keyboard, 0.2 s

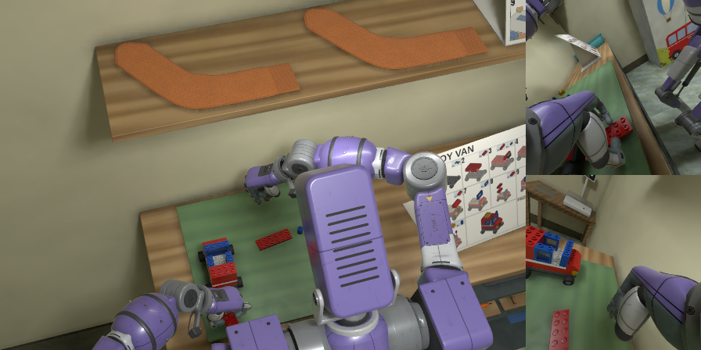R -7 1470 996, 0 100 0, -97 0 24, 0, tips 21 44 80, 17 48 124, 6 43 74, -10 40 66. L -80 1561 703, 2 100 0, -91 2 -42, 16, tips 18 -25 107, 17 -67 108, 6 -45 63, -10 -43 56. Base. Camera 2361, 0 81 59, 100 0 0

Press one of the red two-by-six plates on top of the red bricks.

L> r29 x15
